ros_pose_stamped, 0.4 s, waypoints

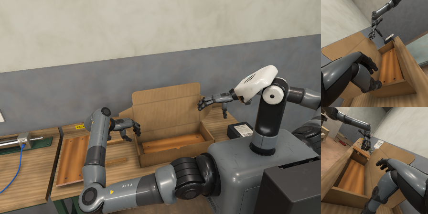R 562 -100 1049, 11 38 -92, 26 88 39, 96, tips 17 -29 114, 31 122 113, 6 123 115, -20 123 111. L 530 331 1020, 15 -32 -94, -31 88 -35, 31, tips 17 -24 124, 26 -70 125, 6 -71 124, -15 -72 121. Base. Camera -367 383 1688, 85 -19 -50, -24 -97 -5
right_pose: {position: {x: 0.5617, y: -0.1005, z: 1.0487}, orientation: {x: 0.137, y: 0.970, z: 0.199, w: 0.029}}
right_gripper: {position: 0.0960}
right_thumb: {thumb_x: 0.0165, thumb_y: -0.0293, thumb_z: 0.1140}
right_index: {index_x: 0.0308, index_y: 0.1217, index_z: 0.1135}
right_middle: {middle_x: 0.0056, middle_y: 0.1225, middle_z: 0.1149}
right_ring: {ring_x: -0.0196, ring_y: 0.1227, ring_z: 0.1109}
left_pose: {position: {x: 0.5298, y: 0.3314, z: 1.0203}, orientation: {x: -0.168, y: 0.969, z: -0.172, w: 0.049}}
left_gripper: {position: 0.0305}
left_thumb: {thumb_x: 0.0172, thumb_y: -0.0235, thumb_z: 0.1236}
left_index: {index_x: 0.0256, index_y: -0.0703, index_z: 0.1248}
left_middle: {middle_x: 0.0056, middle_y: -0.0707, middle_z: 0.1243}
left_ring: {ring_x: -0.0148, ring_y: -0.0716, ring_z: 0.1210}
base: {forward: 0.0000, left: 0.0000, turn_left: 0.000}

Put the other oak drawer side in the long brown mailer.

right_pose: {position: {x: 0.5618, y: -0.1308, z: 1.0553}, orientation: {x: 0.168, y: 0.967, z: 0.187, w: 0.034}}
right_thumb: {thumb_x: 0.0167, thumb_y: -0.0291, thumb_z: 0.1143}
right_index: {index_x: 0.0309, index_y: 0.1210, index_z: 0.1130}
right_middle: {middle_x: 0.0056, middle_y: 0.1226, middle_z: 0.1152}
right_ring: {ring_x: -0.0197, ring_y: 0.1231, ring_z: 0.1107}
left_pose: {position: {x: 0.5028, y: 0.3926, z: 1.0280}, orientation: {x: -0.284, y: 0.924, z: -0.242, w: 0.084}}
left_gripper: {position: 0.0319}
left_thumb: {thumb_x: 0.0172, thumb_y: -0.0226, thumb_z: 0.1238}
left_index: {index_x: 0.0254, index_y: -0.0710, index_z: 0.1249}
left_middle: {middle_x: 0.0056, middle_y: -0.0712, middle_z: 0.1244}
left_ring: {ring_x: -0.0151, ring_y: -0.0715, ring_z: 0.1210}
